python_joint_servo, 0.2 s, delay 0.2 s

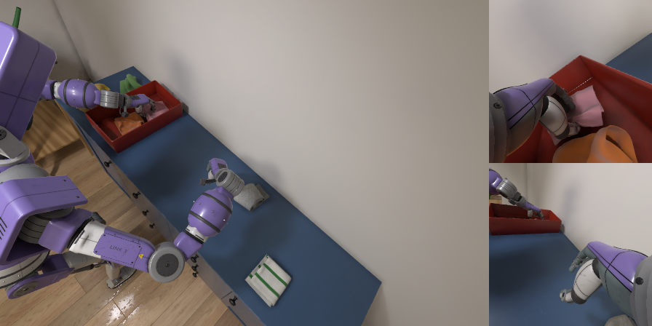R joints 73 60 -34 85 102 -74 -26, 527 -287 143, -15 28 -95, 74 67 8, 26, tips 15 18 124, 15 75 125, 6 43 74, -10 40 66. L joints 78 54 -69 103 21 -53 64, 597 226 34, 24 -1 -97, -97 0 -24, 30, tips 15 -24 124, 24 -69 125, 6 -70 125, -10 -40 65. Torso joints 419. Base. Camera 180 -614 1000, 49 26 -83, 67 -73 16
right.servo_j([1.272, 1.047, -0.593, 1.483, 1.787, -1.291, -0.453])
right.gripper.move(0.026)
right.move_thumb(0.015, 0.018, 0.124)
right.move_index(0.015, 0.075, 0.125)
right.move_middle(0.006, 0.043, 0.074)
right.move_ring(-0.010, 0.040, 0.066)
left.servo_j([1.358, 0.946, -1.200, 1.806, 0.372, -0.921, 1.121])
left.gripper.move(0.030)
left.move_thumb(0.015, -0.024, 0.124)
left.move_index(0.024, -0.069, 0.125)
left.move_middle(0.006, -0.070, 0.125)
left.move_ring(-0.010, -0.040, 0.065)
torso.move(0.419)
base.move(0.000, 0.000, 0.000)

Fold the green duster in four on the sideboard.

right.servo_j([1.271, 1.046, -0.593, 1.482, 1.787, -1.290, -0.454])
right.move_thumb(0.015, 0.019, 0.124)
right.move_middle(0.006, 0.044, 0.074)
right.move_ring(-0.010, 0.040, 0.067)
left.servo_j([1.389, 0.955, -1.234, 1.816, 0.394, -0.930, 1.129])
left.gripper.move(0.031)
left.move_ring(-0.010, -0.040, 0.066)
